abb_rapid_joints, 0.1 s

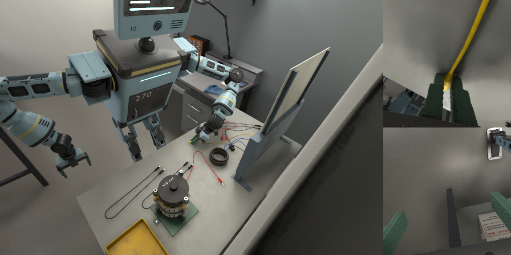R joints 86 109 -147 130 -164 32 -119, 29 -447 716, -1 2 -100, 0 100 2, 110. L joints 96 47 -116 111 103 -49 -84, 304 147 766, -38 -41 -83, 73 -69 1, 10. Torso joints 444. Base. Camera 809 -444 1563, -50 56 -66, 69 72 9
T_ROB_R: MoveAbsJ [85.5,108.8,-146.8,130.2,-164.1,31.8,-119.4], vmax, fine, tool0;
T_ROB_R: g_MoveTo 110.0;
T_ROB_L: MoveAbsJ [96.5,47.0,-115.8,111.2,103.4,-48.9,-83.6], vmax, fine, tool0;
T_ROB_L: g_MoveTo 10.4;
Set_torso [443.6];
Set_base [0.0,0.0,0.0];

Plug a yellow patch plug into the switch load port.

T_ROB_R: MoveAbsJ [85.5,108.8,-146.6,130.3,-164.0,31.9,-119.5], vmax, fine, tool0;
T_ROB_L: MoveAbsJ [96.2,46.9,-115.8,111.0,103.0,-48.3,-83.6], vmax, fine, tool0;
T_ROB_L: g_MoveTo 0.0;
